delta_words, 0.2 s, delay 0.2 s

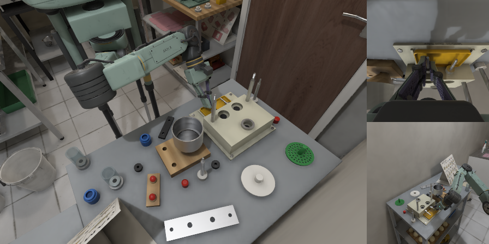R 66 558 532, 31 83 -47, 84 0 55, 7. Base. Camera 609, -4 78 62, 100 6 0

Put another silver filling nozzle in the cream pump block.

R right 6 near 9 close 7
